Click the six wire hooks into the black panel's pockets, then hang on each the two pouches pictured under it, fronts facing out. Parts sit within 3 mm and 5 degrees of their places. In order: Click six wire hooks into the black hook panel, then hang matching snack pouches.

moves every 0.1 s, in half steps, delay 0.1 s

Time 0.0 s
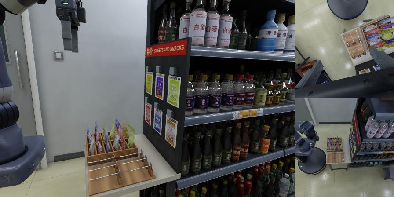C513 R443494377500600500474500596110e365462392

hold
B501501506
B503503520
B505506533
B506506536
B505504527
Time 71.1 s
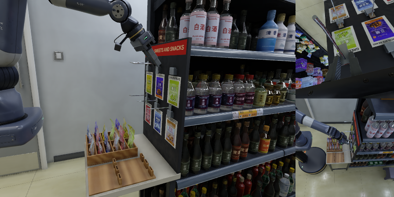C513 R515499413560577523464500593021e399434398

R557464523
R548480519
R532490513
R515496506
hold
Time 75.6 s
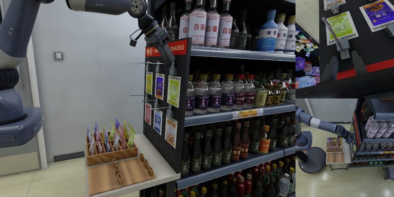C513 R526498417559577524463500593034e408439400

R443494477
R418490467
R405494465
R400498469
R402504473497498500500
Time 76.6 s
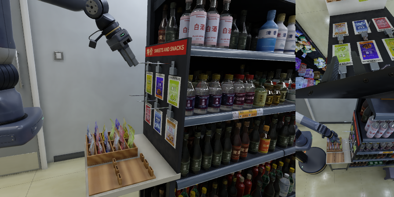C513 R486507410552583521445513583031e377427397

R448552522477470506500
R448552522477472506500
R448552522477472506496
R448550522478472504500
R448550522479472505495
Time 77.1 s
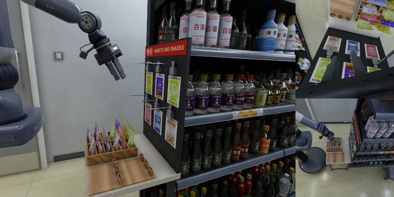C513 R473520415544588516426526563027e375426399

R448550522478472507500
R448552522477470506500
R449550521478472504500
R447552519477472506497
R450552519477472506500
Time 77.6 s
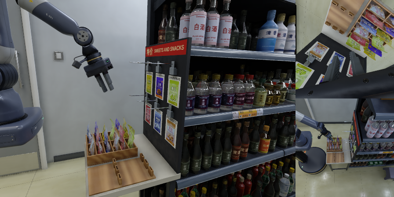C513 R457535422537593506411533531023e374426401

R450550519478472507500
R449548521479472505500
R449550521478472504500
R449550521478472504500
R449550521477472506496
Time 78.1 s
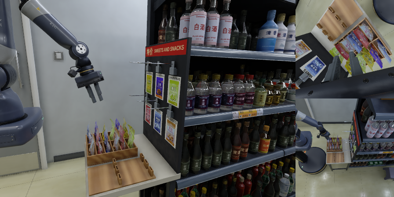C513 R445548427533594496406533501023e377427405

R453550518477472506500
R457552519479472505500
R464554516479472505500
R472558515479474505500
R484568513488484504500
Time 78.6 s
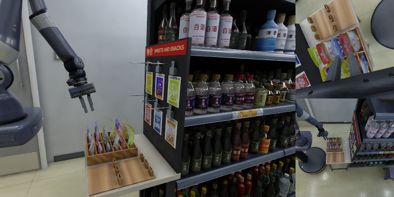C513 R433564432531593483409525467019e387433420

R494572513
R500560507
R502544504
R503522502
hold
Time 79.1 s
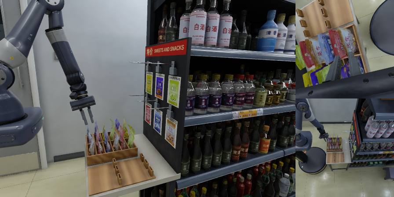C513 R432578435531593482410523464019e399442432

hold
R500498497
R501502496499500502500
R506514495496500509500
R510528492492500519500
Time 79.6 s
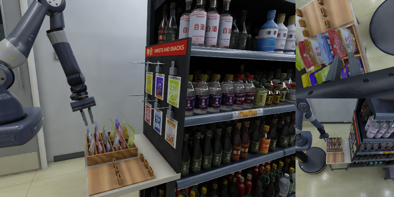C513 R433579434530594482409522464019e399442432

R510540490493500520500
R508546489495500514500
R505546486497500508500
R502542487
R502536490
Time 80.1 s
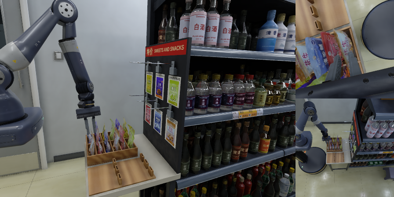C513 R435592431518596477407508463019e412452436

R502530490
R500516493
hold
hold
R498500499500500500481
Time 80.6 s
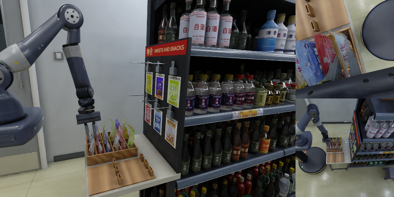C513 R435596430518596477407508463019e415456437

hold
hold
hold
hold
hold
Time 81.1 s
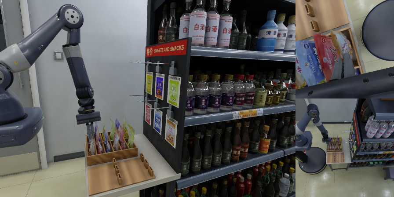C513 R435596430518596477407508463002e415456438

hold
hold
R500474497
R498446499
R498422499
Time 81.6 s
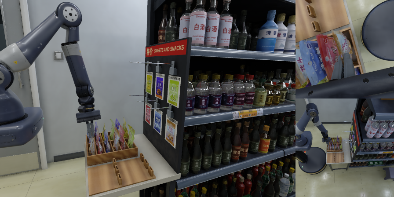C513 R435592430518596477407508464002e414454436

R500408500
R500400500
R498400499
R498402499
R504404498
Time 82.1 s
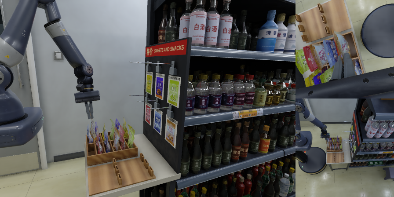C513 R435564430518596477407509463002e391434420

R517422490
R533444481
R558470470
R577488459
R588498454
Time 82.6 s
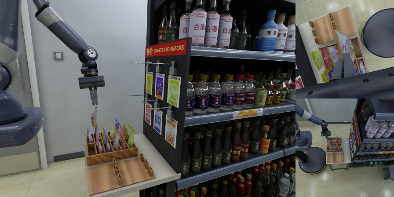C513 R447551424517596477407508464002e388431412

R589500453
R586500453
R588498454
R589498453
R589500453
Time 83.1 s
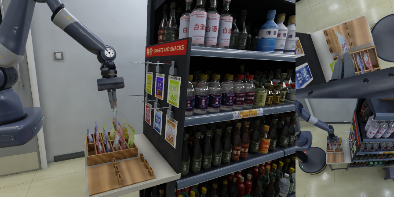C513 R469551414517596477407508464002e399435410

R586502460
R583502472500500500500
R572504487497500505500
R563506500496500509500
R551508507496500509500
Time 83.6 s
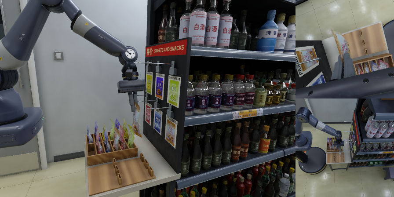C513 R493552407513596475407503463002e418447409

R536506508497500508500
R517502507
hold
hold
hold
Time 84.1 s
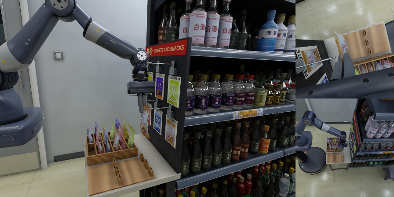C513 R499553409510596474407500463002e423451410

hold
R508502503
R515506506500498500500
R514508505
R510504502
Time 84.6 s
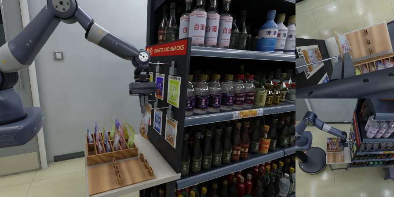C513 R501554410510596474407500463002e425454411

R508502503
R508500503
R506500502
hold
R500496500
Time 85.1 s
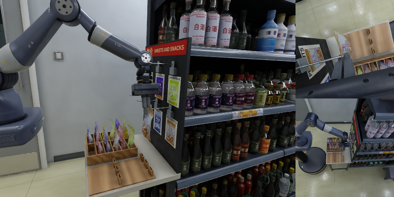C513 R503555410510596474407500463002e426455411

hold
hold
hold
R514500505501500496500
R532502510502500490500
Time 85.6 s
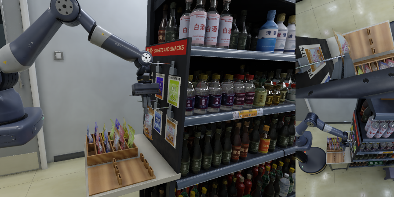C513 R504555411511596474407500463002e426455411

R543502515505500482500
R549498517510500475500
R551496518512500472500
R549496517509500472500
R541496514507500476500
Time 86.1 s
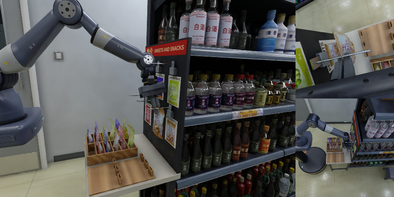C513 R517555415529594481409520464002e428457412

R531496512507498480500
R515496506
R504496501502500497500
hold
hold
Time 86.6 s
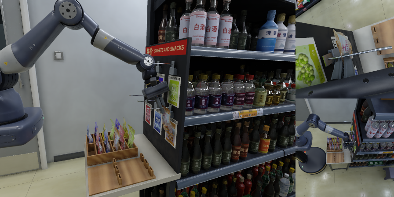C513 R523555418539591486412532465002e429458412

R497498500500500500512
hold
hold
R497500498
R497500498500500500505
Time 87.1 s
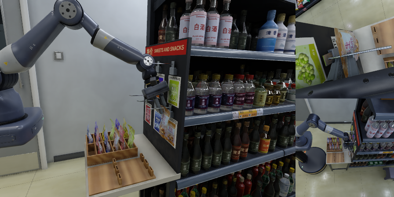C513 R522555418539591486412532465014e429458412

R495500497
R493498495
R492490497
R493478503500500500504
R494464508
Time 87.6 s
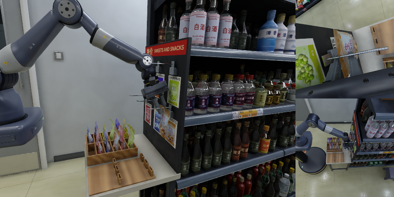C513 R521553418539591485412532465023e427457412

R495454511
R493452510
R494458508
R497472505
R499486502500500500503
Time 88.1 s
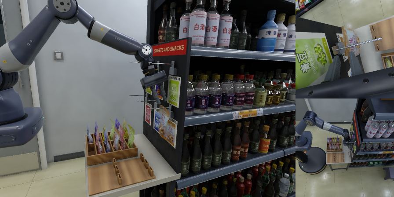C513 R520543420539591485412532464023e424453412

hold
hold
hold
hold
hold
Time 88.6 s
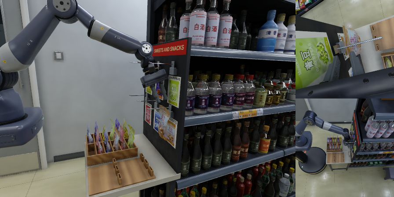C513 R520542421539591485412532464026e423452412

R471498489500500500497
R444498478
R421496469499500502500
R408498465499500504496
R402500466499500504500
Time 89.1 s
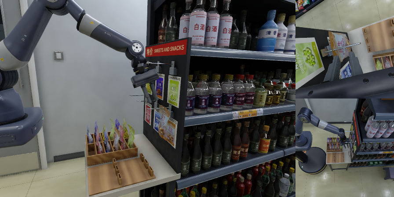C513 R507542415538591485412531464019e416446410

R399502471498500506500
R398506489
R399512512498502503500
R408520538
R417524552
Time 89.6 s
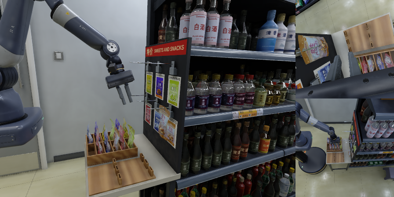C513 R480544413535592483411528464019e400435407

R420524559500500503500
R419524563
R422526563
R422526563500500503503
R419526563
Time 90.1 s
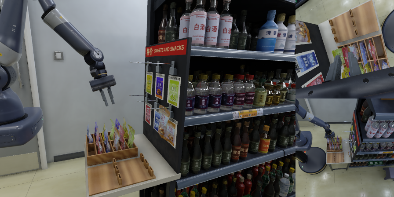C513 R458552429534592483410527464019e391432413

R419526563
R419526563499500502500
R422526563
R421526564500500503500
R423528561500500503503
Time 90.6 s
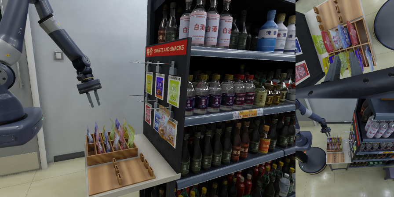C513 R433559448533593482410525464022e384433425

R430538558500500503500
R441550554
R464560541
R483566527
R500556514
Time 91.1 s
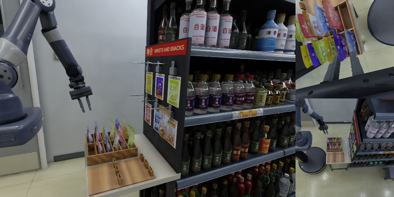C513 R420573461532593482410524464025e385441443

R505540506
R504522501
R501506498
hold
hold
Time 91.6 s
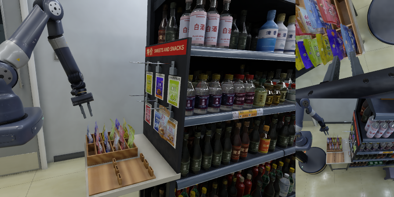C513 R421579462532593482410524464025e388445447

hold
hold
hold
R502498497
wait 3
R499510494495500514500
R498524489491500528500
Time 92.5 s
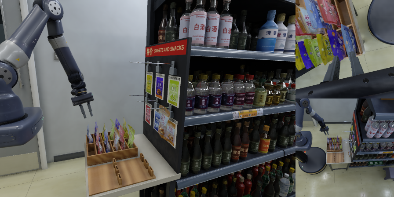C513 R421579461531593482410523464025e389446447

R499534484491500530500
R499540484494500523500
R500546483495500514500
R500548483
R500542486
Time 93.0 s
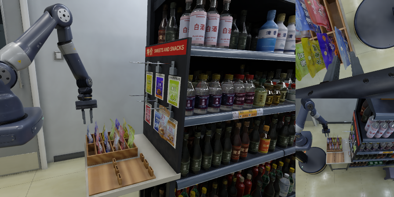C513 R421590458512596475407501463025e399455452

R499534487500500500500
R500518493
hold
hold
R500498497500500500475
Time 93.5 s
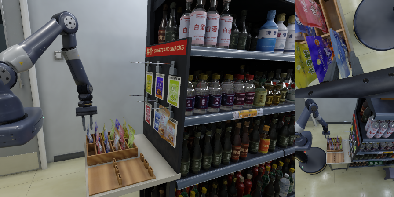C513 R421596456511596475407501463025e401458454

hold
hold
hold
hold
hold
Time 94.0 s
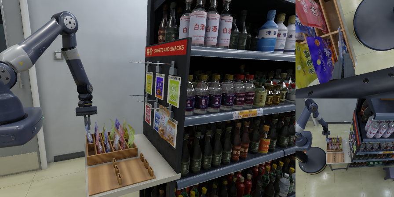C513 R421596456511596474407501463002e401458454

hold
hold
R498474499
R498446499
R500422497
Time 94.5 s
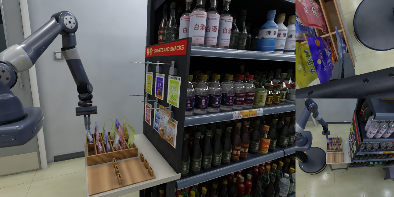C513 R421592456512596474407501463002e399454451

R501408498
R500400497
R498400499
R498400499
R504406498
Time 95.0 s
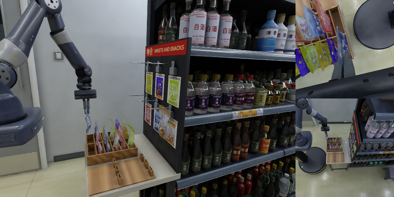C513 R421567456512596475407502463002e387437434

R519424491
R536444484
R560468476500500497500
R582488470501500496500
R591500464501500496500
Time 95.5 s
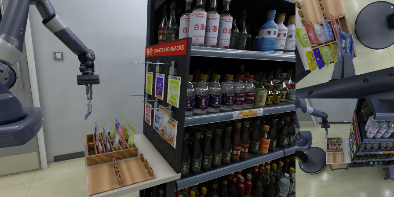C513 R431551453512596475407502463002e386434425

R595500462501500496500
R594500463502500494500
R593500465
R593502465501498496500
R593502465501498496500
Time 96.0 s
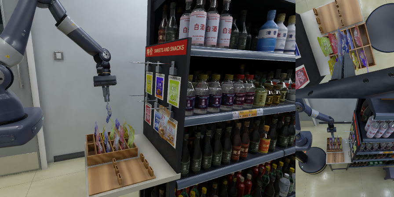C513 R457551444515596476407505463002e399438423

R590502473501500496500
R585504484
R573506497499500502500
R560506505497500508500
R546506510496500509500
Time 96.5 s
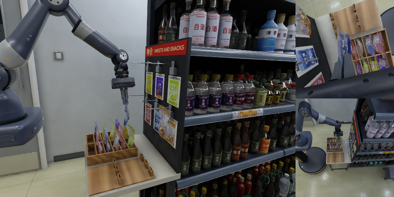C513 R480553440514596476407505463002e413447424

R536504511497500508500
R518502505
R504500501
hold
hold
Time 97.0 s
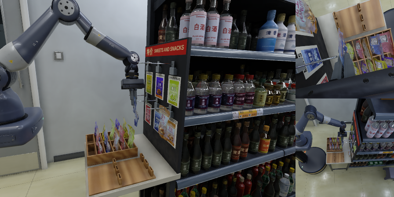C513 R487554442510596474407500463002e417451426

hold
hold
R496498499
hold
hold
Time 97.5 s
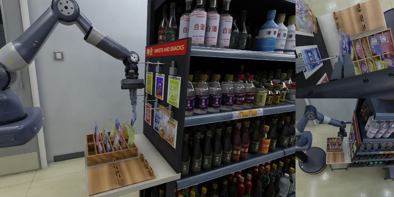C513 R487554442510596474407500463002e417451426

hold
hold
R506498499
R512500501
R510502502
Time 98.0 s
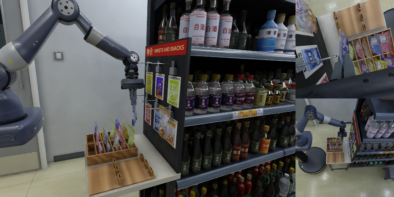C513 R487554442510596474407500463002e417452426

R509502501
R509500501
R509500501
R504500501
R500500500
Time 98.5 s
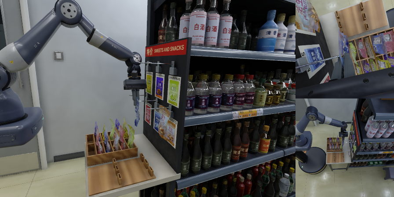C513 R490555443510596474407500463002e420454427

hold
hold
R498498499
R503498500501500498500
R517502504502500494500
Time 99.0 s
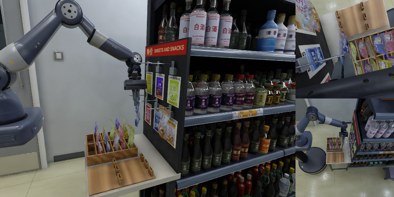C513 R490555443510596474407500463002e420454427

R532502510504500488500
R545500517507500480500
R551498518510500475500
R552496517512498472500
R549496517511498471500
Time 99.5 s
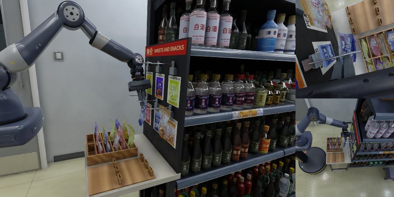C513 R501555447525595480408516464002e421456428

R540496513509500477500
R528498509506500485500
R515498503504500491500
hold
hold
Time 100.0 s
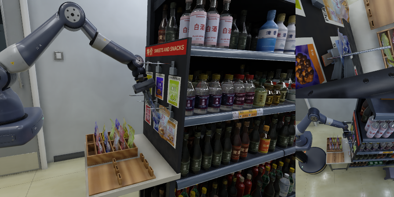C513 R509555451539591485412532465002e422457428

hold
R498498499500500500512
hold
hold
hold
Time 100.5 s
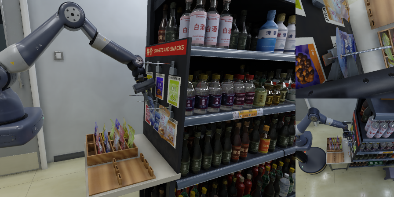C513 R510555451539591486412532465014e422457428

hold
hold
hold
hold
R497498498500500500505
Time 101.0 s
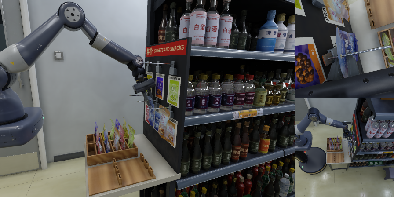C513 R509555451539591486412532465014e422457428

R495498497
R491496496500500500506
R491488499
R495476504500500500503
R495462507
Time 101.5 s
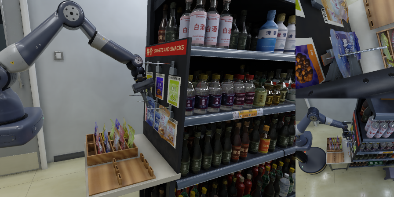C513 R508554450539591485412532465023e420455428

R493452510
R493450510
R495460507
R498476503
R498490499500500500503
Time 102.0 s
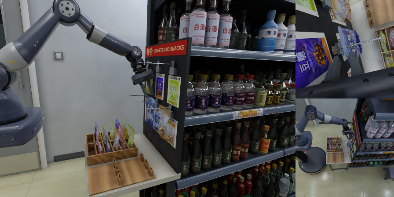C513 R507543453539591485412532465023e417452427

hold
hold
R498500499
hold
hold
